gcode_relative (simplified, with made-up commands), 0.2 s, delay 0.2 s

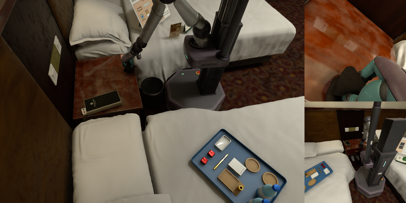R 566 23 577, 0 0 -100, 100 1 0, 5, tips 23 28 125, 24 51 126, 6 46 124, -10 43 56, -22 42 51. Base. Camera 476 1062 1546, -5 -59 -80, -100 10 -1

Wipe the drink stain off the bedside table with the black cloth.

G91 G1 X7.4 Y-25.0 Z-0.1 A0.1 B-0.4 C1.5 S0.0
